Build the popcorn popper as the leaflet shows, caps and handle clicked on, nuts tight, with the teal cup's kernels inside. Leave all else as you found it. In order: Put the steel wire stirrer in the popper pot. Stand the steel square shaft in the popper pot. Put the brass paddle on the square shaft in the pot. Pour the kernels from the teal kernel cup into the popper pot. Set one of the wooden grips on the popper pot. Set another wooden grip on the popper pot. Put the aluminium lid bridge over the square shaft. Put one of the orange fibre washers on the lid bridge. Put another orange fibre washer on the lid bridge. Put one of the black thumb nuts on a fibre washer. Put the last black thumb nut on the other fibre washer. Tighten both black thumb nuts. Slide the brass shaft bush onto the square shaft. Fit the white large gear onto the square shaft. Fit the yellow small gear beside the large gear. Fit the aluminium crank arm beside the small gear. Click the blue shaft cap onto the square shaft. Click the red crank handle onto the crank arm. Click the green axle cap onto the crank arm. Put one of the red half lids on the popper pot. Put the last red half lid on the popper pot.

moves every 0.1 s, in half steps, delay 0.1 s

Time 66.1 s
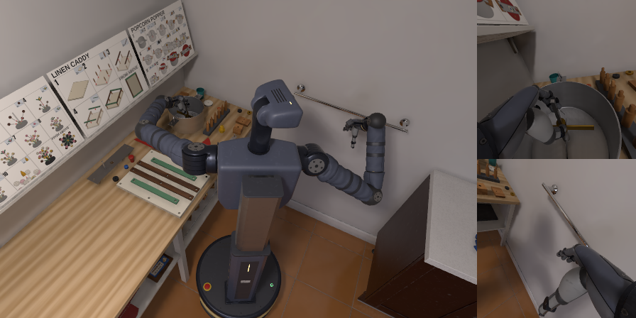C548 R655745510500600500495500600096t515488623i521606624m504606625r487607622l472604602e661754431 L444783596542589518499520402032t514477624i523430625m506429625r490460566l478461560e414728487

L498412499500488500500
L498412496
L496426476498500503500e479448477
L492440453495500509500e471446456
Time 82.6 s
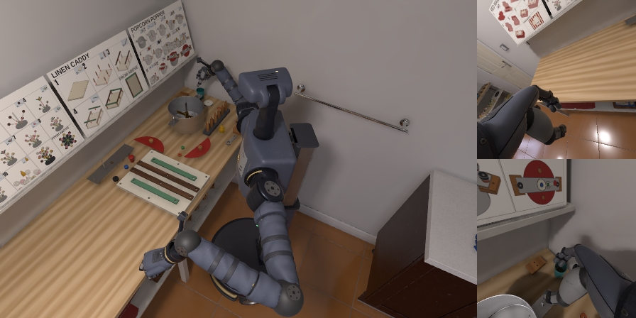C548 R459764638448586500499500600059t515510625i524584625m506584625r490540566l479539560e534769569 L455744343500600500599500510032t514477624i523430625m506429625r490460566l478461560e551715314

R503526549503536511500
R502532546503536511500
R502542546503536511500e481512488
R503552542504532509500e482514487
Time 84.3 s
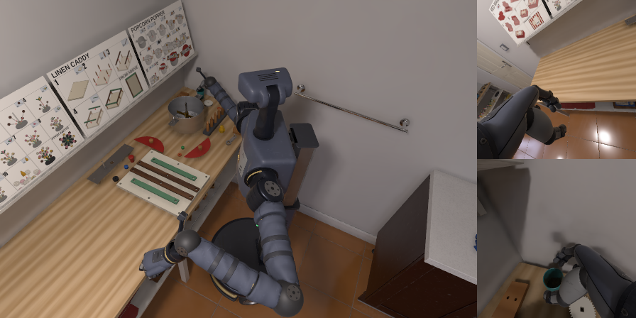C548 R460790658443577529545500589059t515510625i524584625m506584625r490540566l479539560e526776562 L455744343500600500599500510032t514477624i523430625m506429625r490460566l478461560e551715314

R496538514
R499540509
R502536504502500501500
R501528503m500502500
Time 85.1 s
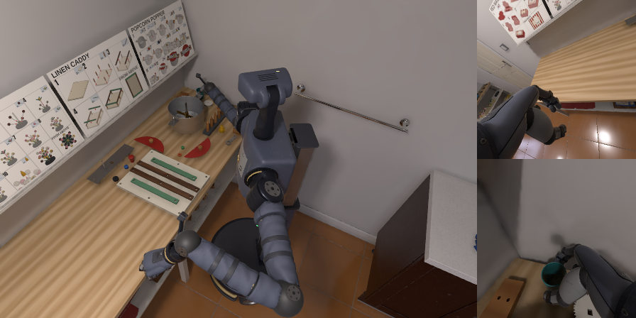C548 R459800660443576530545499589059t515509625i524584625m507583626r490540566l479539560e524777561 L455744343500600500599500510032t514477624i523430625m506429625r490460566l478461560e551715314

Rt500505500i500495500m500495500
hold
Rt500505500i500495500m499494500
Rt500504500i500495500m500494500
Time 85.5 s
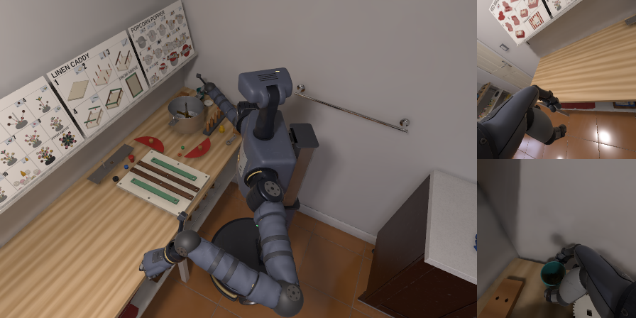C548 R459801661442576529545500589050t515513625i524579625m507578626r490540566l479539560e524777561 L455744343500600500599500510032t514477624i523430625m506429625r490460566l478461560e551715314

Rt500499500i500495500m500499500
Ri500495500
Rt500505500i500499500m500497499
Rt501514498i500497499m499494498r500500497l500500498
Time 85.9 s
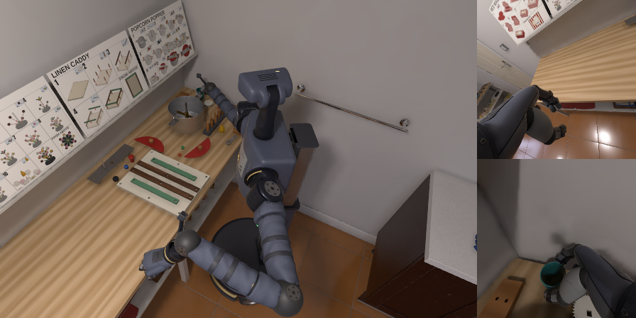C548 R459800661442576529545500589049t515512625i524576626m507576626r490540566l479539560e525777561 L455744343500600500599500510032t514477624i523430625m506429625r490460566l478461560e551715314

Rt501520497i499494499m499491498
Ri499493499r500500497l501500497
Rt501518497i499490498m500489497r500500497
Rr500500497l501501497
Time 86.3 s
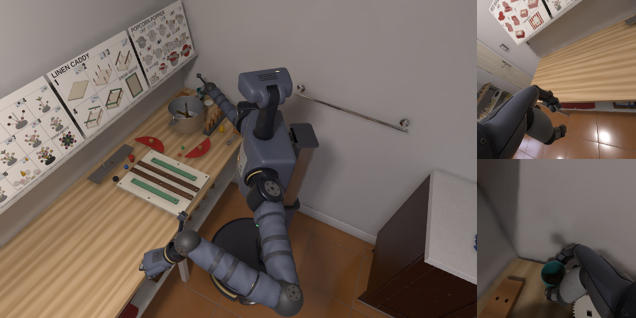C548 R459800661442576529545500589046t515515624i524576625m506576625r490540563l479539557e525777561 L455744343500600500599500510032t514477624i523430625m506429625r490460566l478461560e551715314

Rr500500497
Ri499492499r500500497l500500498
Rm500490498r500501497l500500498
R500496500
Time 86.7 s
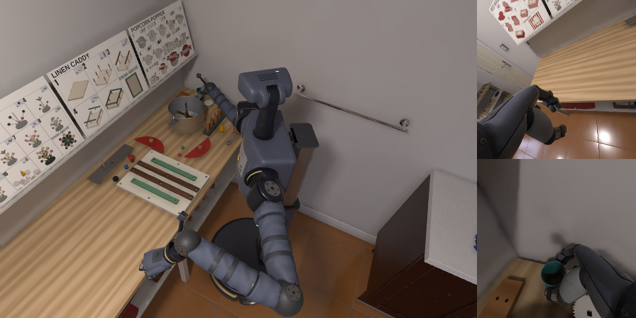C548 R459800661442576529545500589046t515515624i524576625m506576625r490540559l479540554e525777561 L455744343500600500599500510032t514477624i523430625m506429625r490460566l478461560e551715314

R498482499l500501498
R499462497i499491499r499501498
R500442496500498500500e509486515
R501428491500494500500e515484518
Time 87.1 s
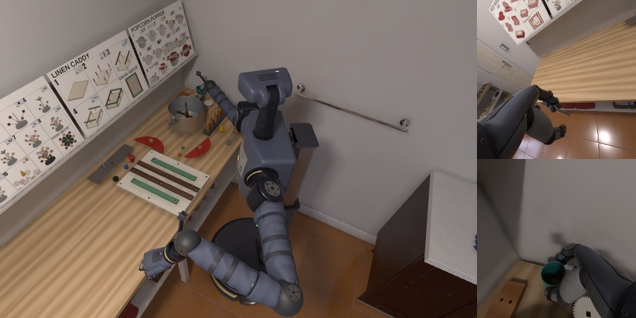C548 R459793660442576529544500590046t515515624i524576625m506576626r490541556l478541552e525776562 L455744343500600500599500510032t514477624i523430625m506429625r490460566l478461560e551715314

R498412485500488500500r500502499l500501499e515482521
R497404475498482499500e517480522
R495400466500474500500e520478522
R495408459500468500500e521480520
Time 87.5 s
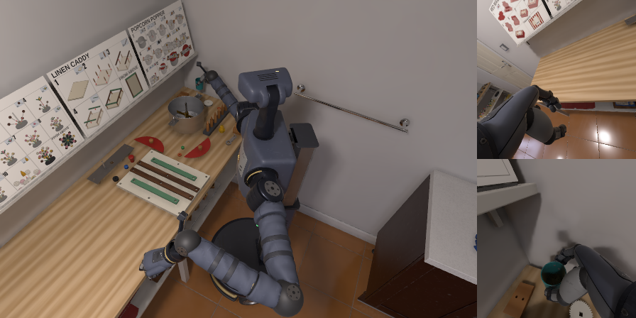C548 R458776656440576523535500594046t515515624i524576625m506575626r490543556l478542551e528773566 L455744343500600500599500510032t514477624i523430625m506429625r490460566l478461560e551715314

R494422452500466500500e521484515
R492436448500464500500e520486513
R492450448500462500500
R491458450500460500500
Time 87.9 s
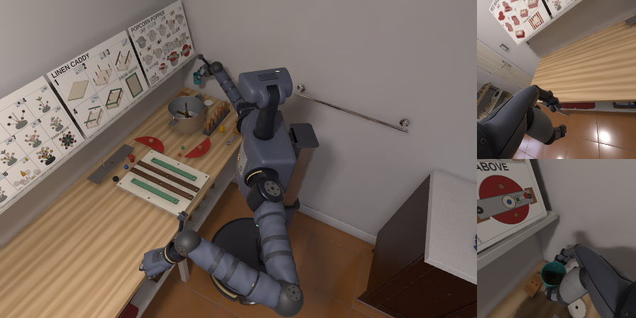C548 R456759644436577505507499600046t515515624i524576625m506575626r490543556l478542551e533769569 L455744343500600500599500510032t514477624i523430625m506429625r490460566l478461560e551715314

R491460450500462500500
R493464451500462500500
R493474451499462502500
R491486450497462501500
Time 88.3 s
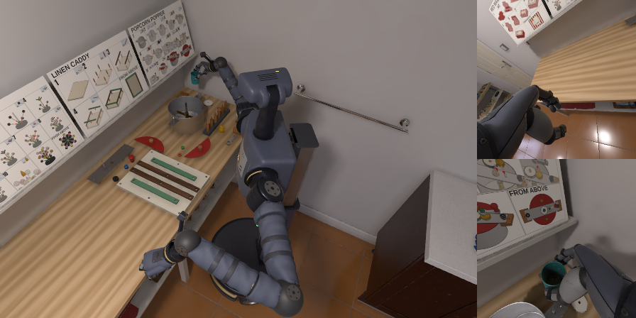C548 R455752632437576487479499598046t515515624i524576625m506575626r490543556l478542551e535767570 L455744343500600500599500510032t514477624i523430625m506429625r490460566l478461560e551715314

R492496448498464499500
R491502450500464500500
R491506450499464502500
R492508453499466502500
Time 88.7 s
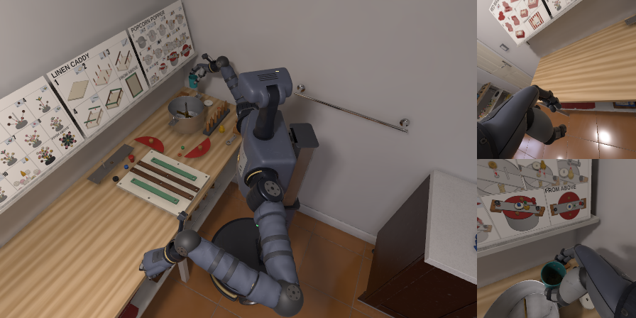C548 R453752622442577473457499590046t515515624i524576625m506575626r490543556l478542551e536767570 L455744343500600500599500510032t514477624i523430625m506429625r490460566l478461560e551715314

R493508458500468500500
R493510465500472500500
R493512472500478500500
R495512478500484500500
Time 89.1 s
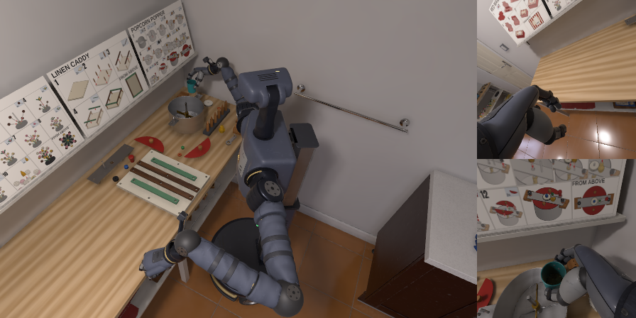C548 R452754612450577460437499577046t515515624i524576625m506575626r490543556l478542551e536768569 L455744343500600500599500510032t514477624i523430625m506429625r490460566l478461560e551715314

R498512485500490500500
R499512490498494499500
hold
hold
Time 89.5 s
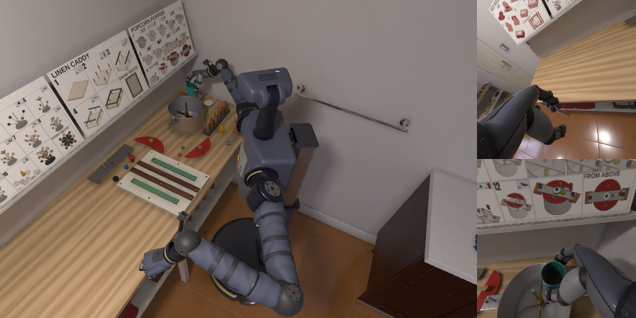C548 R451757610452576457432500574046t515515624i524576625m506575626r490543556l478542551e536769569 L455744343500600500599500510032t514477624i523430625m506429625r490460566l478461560e551715314

hold
hold
R500494500515500495500
R500490500529500487500
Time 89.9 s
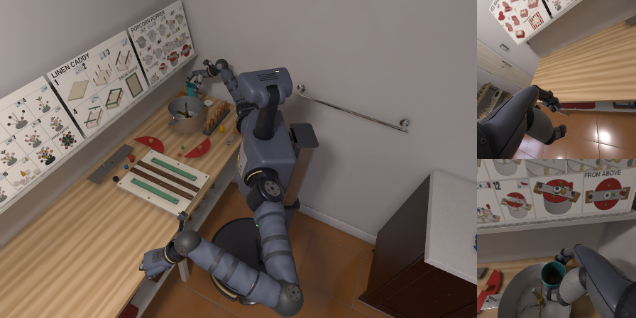C548 R451756610453579460432498574046t515515624i524576625m506575626r490543556l478542551e537769569 L455744343500600500599500510032t514477624i523430625m506429625r490460566l478461560e551715314

R498490499534500483500e518478516
R499492497532500482500
R498494496532500482500
R498496496534500483500
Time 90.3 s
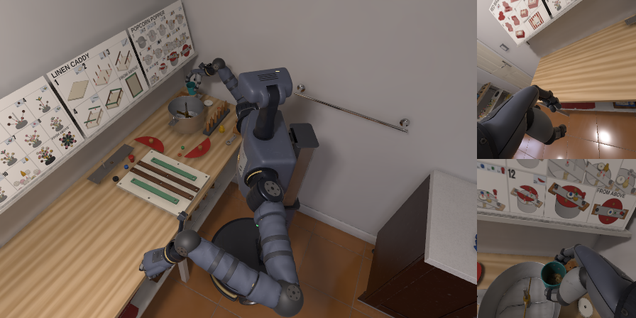C548 R451755610465591481432489572046t515515624i524576625m506575626r490543556l478542551e540764572 L455744343500600500599500510032t514477624i523430625m506429625r490460566l478461560e551715314

R498498496534500483500
R499500494534500483500
R497502493534500483500
R497504493534500483500
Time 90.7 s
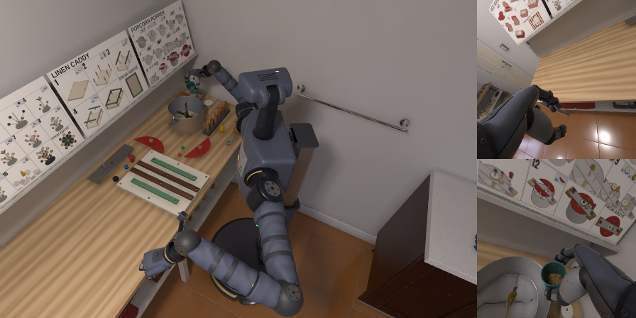C548 R451755610475597502430481569046t515515624i524576625m506575626r490543556l478542551e542762573 L455744343500600500599500510032t514477624i523430625m506429625r490460566l478461560e551715314

R495506492532500482500
R495508492532500482500
R496510491534500483500t500518497
R496512491534500483500
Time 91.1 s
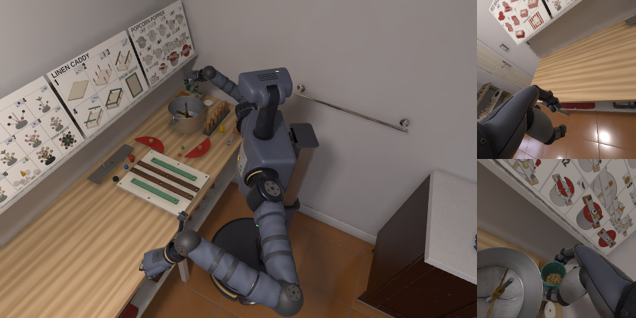C548 R451757610488596526427474563046t515515624i524576625m506575626r490543556l478542551e543759576 L455744343500600500599500510032t514477624i523430625m506429625r490460566l478461560e551715314

R496514491533500485500
R495516490532500482500e506476513
R495518490532500482500e502474515
R495520490534500483500e498476515
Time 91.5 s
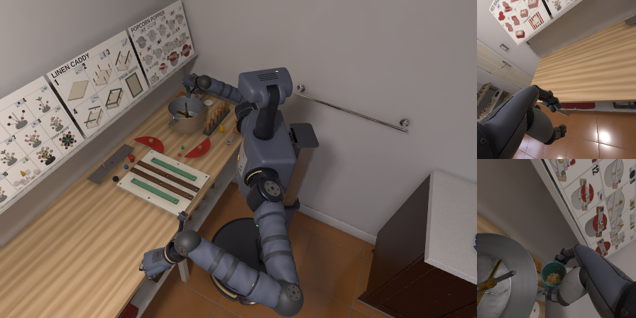C548 R450760608501586551423468555045t515515624i524575625m506576626r490543556l478542551e544753578 L455744343500600500599500510032t514477624i523430625m506429625r490460566l478461560e551715314

R495522490534500483500e493478515
R494522487532500482500e488474516
R494524487532500482500
R493524489532500482500
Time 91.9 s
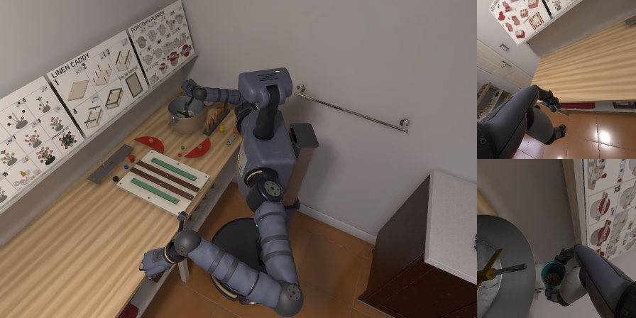C548 R450764607511570571419466547045t515515624i524575625m506576626r490543556l478542551e542748582 L455744343500600500599500510032t514477624i523430625m506429625r490460566l478461560e551715314

R495520490532500482500
R495512490534500483500
R493504489534500483500
R493502489532500482500e452458517
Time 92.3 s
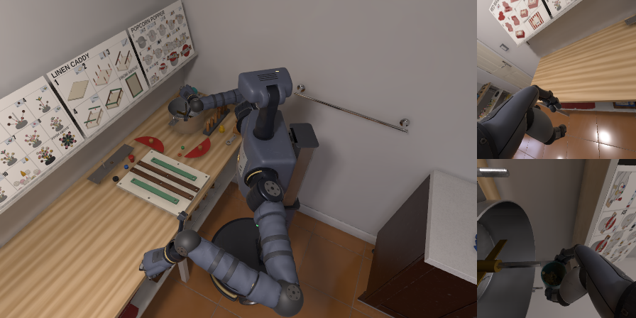C548 R448767605519548586414466538045t515515624i524575625m506576626r490543556l478542551e535741585 L455744343500600500599500510032t514477624i523430625m506429625r490460566l478461560e551715314

R494502487532500482500e448456515
R496504488532500482500
R496504491532500482500
R495504492531500484500
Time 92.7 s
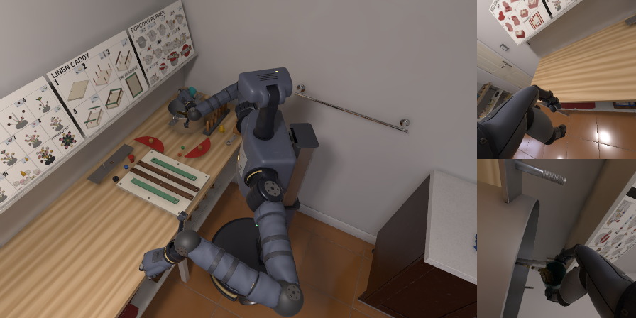C548 R448766603523527594410469531045t515515624i524575625m506576626r490543556l478542551e526735587 L455744343500600500599500510032t514477624i523430625m506429625r490460566l478461560e551715314

R497502493520500491500
R499502497
hold
hold
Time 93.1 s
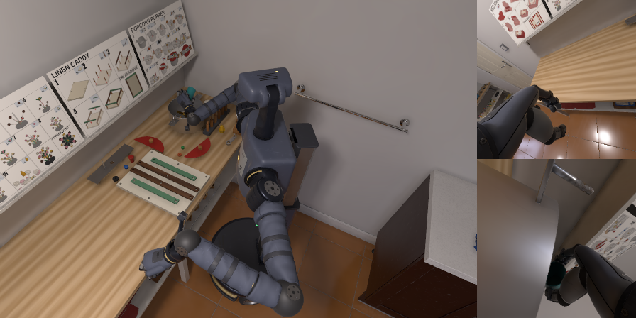C548 R447766602524514596409470527045t515515624i524575625m506576626r490543556l478542551e523737587 L455744343500600500599500510032t514477624i523430625m506429625r490460566l478461560e551715314

hold
hold
hold
hold
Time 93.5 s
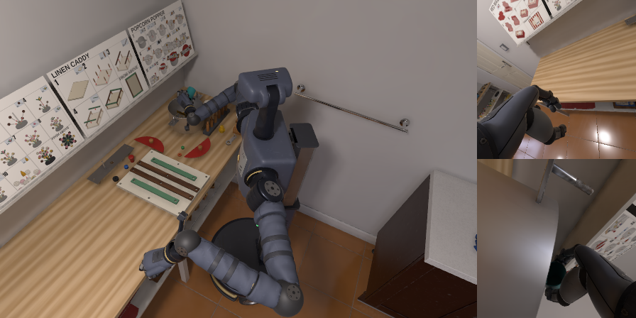C548 R447766602524514596409470528045t515515624i524575625m506576626r490543556l478542551e523737587 L455744343500600500599500510032t514477624i523430625m506429625r490460566l478461560e551715314

hold
R502500501497500501500
R504498505487500506500t502518498m500489497
R505496508475500513500e506454513
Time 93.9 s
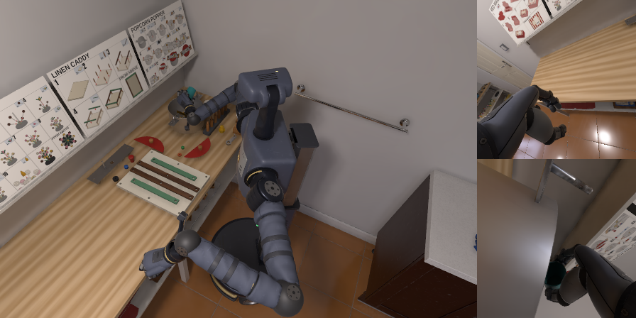C548 R447766602524516596409470528045t515515624i524575625m506576626r490543556l478542551e523737587 L455744343500600500599500510032t514477624i523430625m506429625r490460566l478461560e551715314

R504494509468500518500e519460512
R505496508465500518500e538496503
R507496511466500517500e554530493
R506496513466500517500e555544487
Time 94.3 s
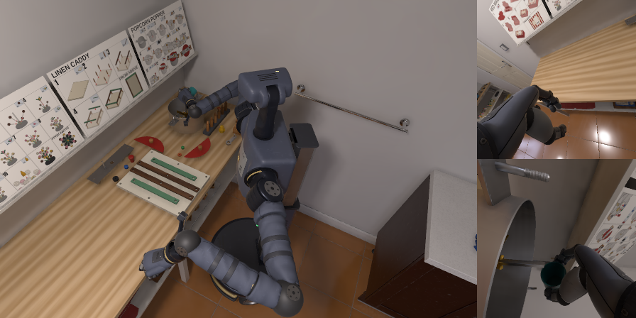C548 R448767604520544588413466536046t515515625i524575625m507575626r490543556l478542551e531734588 L455744343500600500599500510032t514477624i523430625m506429625r490460566l478461560e551715314

R506494513466500517500
R507492511468500518500
R507484511468500518500
R507478511468500518500
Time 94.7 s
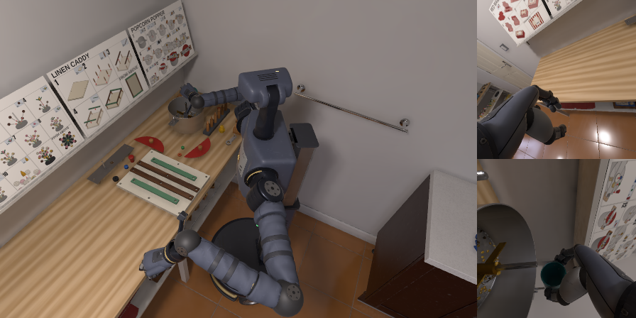C548 R449765606513566574418466545046t515515625i524575625m507575626r490543556l478542551e541743584 L455744343500600500599500510032t514477624i523430625m506429625r490460566l478461560e551715314

R507474511468500518500
R505476510468500518500e523524486
R505478510468500518500
R505480510466500517500
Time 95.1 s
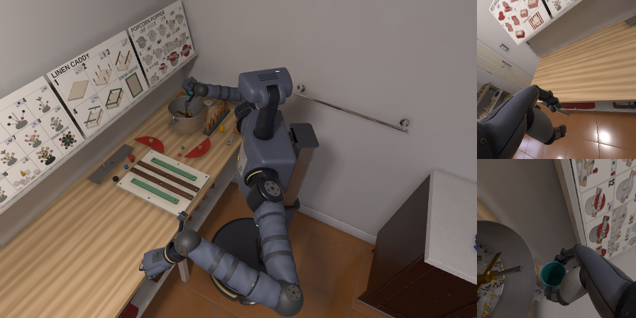C548 R450761608504581558421467552046t515515625i524575625m507575626r490543556l478542551e545748581 L455744343500600500599500510032t514477624i523430625m506429625r490460566l478461560e551715314

R505480510466500517500
R505482510468500518500
R505484510468500518500
R504486509467500515500
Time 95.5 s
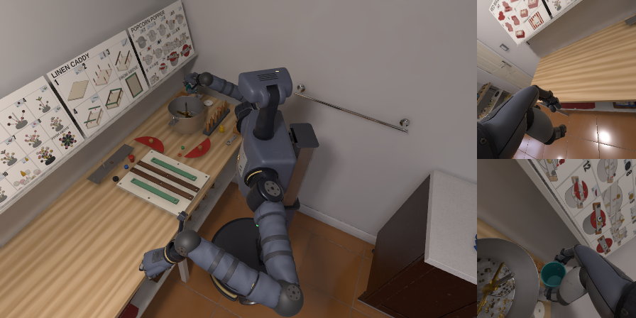C548 R451758609491594533426471561046t515515625i524575625m507575626r490543556l478542551e546754578 L455744343500600500599500510032t514477624i523430625m506429625r490460566l478461560e551715314

R504488509467500515500
R504490509468500518500
R505490508468500518500e498514492
R505494508466500517500e497512493
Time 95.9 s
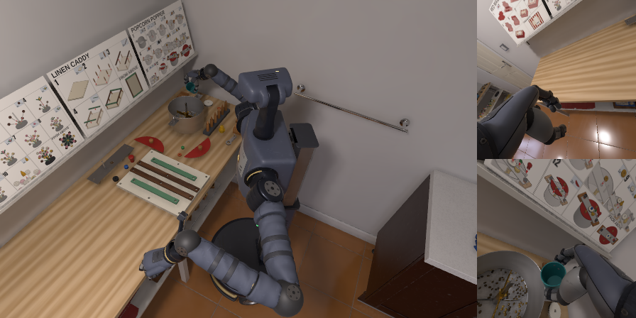C548 R451756610479597510429478567046t515515625i524575625m507575626r490543556l478542551e545758576 L455744343500600500599500510032t514477624i523430625m506429625r490460566l478461560e551715314

R503496507466500517500
R503498507466500517500
R502500504466500517500
R502502504466502517500
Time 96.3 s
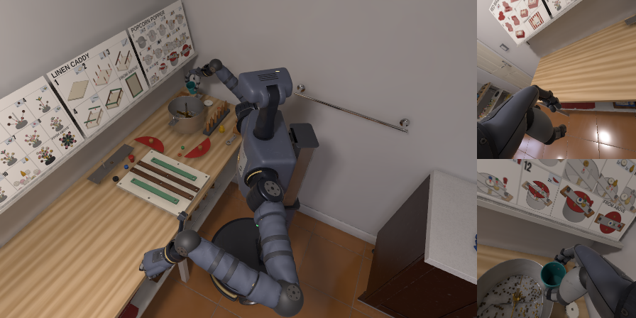C548 R451755610468594488431486571046t515515625i524575625m507575626r490543556l478542551e544760574 L455744343500600500599500510032t514477624i523430625m506429625r490460566l478461560e551715314

R502504504468502518500
R501506503468500518500
R502510501466500517500
R500510500470500514500
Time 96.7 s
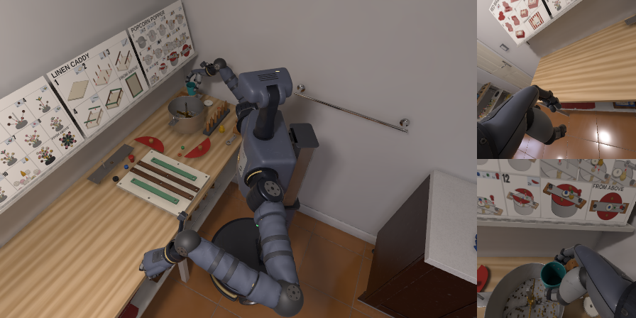C548 R451756610455582463433496574046t515515625i524575625m507575626r490543556l478542551e541765571 L455744343500600500599500510032t514477624i523430625m506429625r490460566l478461560e551715314

R500506500482500510500t500519497m500490497
hold
hold
R500498500500500500500
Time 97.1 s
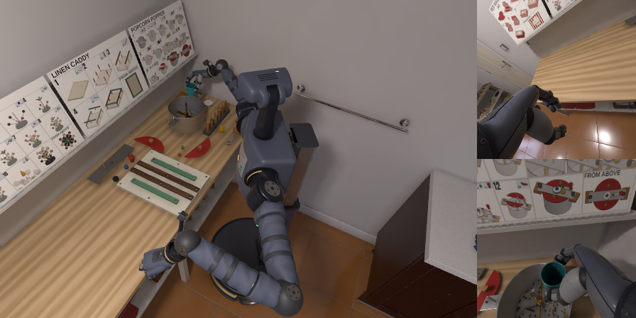C548 R451757610452576457433499574046t514515625i524575625m507575626r490543556l478542551e540767570 L455744343500600500599500510032t514477624i523430625m506429625r490460566l478461560e551715314

hold
R501498503500502500500
R503494511500508500500
R505492519500514500500
R507492528502520501500
